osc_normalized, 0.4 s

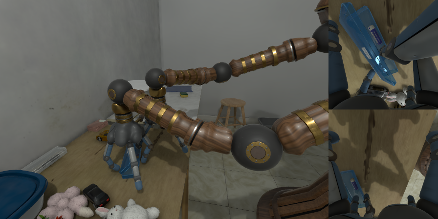R 758 13 46, -5 -7 -100, -81 59 0, 195, tips 0 -137 159, 137 0 162, 0 137 162, -137 0 162. L 849 175 26, -1 0 -100, -80 -60 0, 81, tips 0 50 178, 142 -1 161, 0 -50 178, -139 0 164. Camera 579 644 433, 24 -91 -35, -97 -25 -4

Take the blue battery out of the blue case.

[0.000, -0.001, 0.000, 0.000, 0.000, 0.000, -1.00, 0.000, 0.000, 0.000, 0.000, 0.000, 0.000, 0.000, 0.000, 0.000, 0.000, 0.000, 0.000, -0.003, 0.011, 0.021, 0.000, 0.000, 0.000, 0.19, 0.000, 0.000, 0.000, 0.008, 0.000, -0.004, 0.000, 0.000, 0.000, -0.027, 0.000, -0.021]
